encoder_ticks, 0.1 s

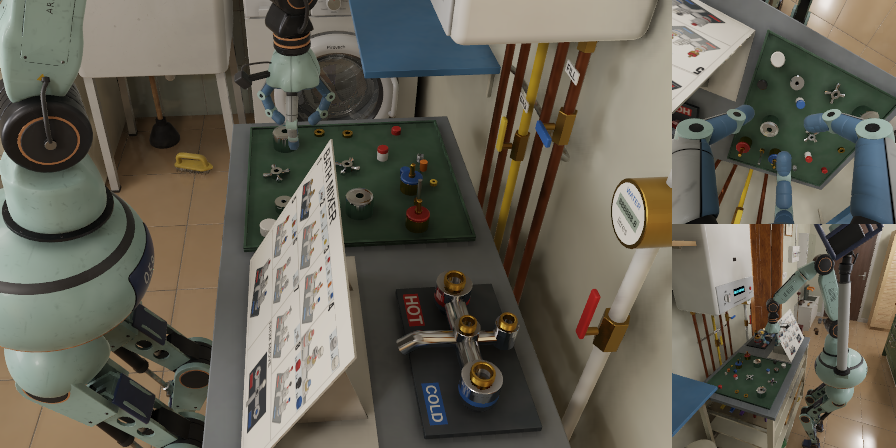R joints -23 6 123 -6 44 -58, 334 143 213, 0 -1 -100, 9 100 -1, 58, tips 0 -46 147, 28 16 135, -28 16 135. Torso joints 269. Base. Camera 349 -807 827, 4 75 -66, 100 -6 0
1784,2117,3446,1985,2551,1389,58,0,-46,147,28,16,135,-28,16,135,269,0,0,2048

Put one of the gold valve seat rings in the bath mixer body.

1742,2204,3380,1984,2526,1456,42,0,-34,135,23,14,133,-23,14,133,269,0,0,2048
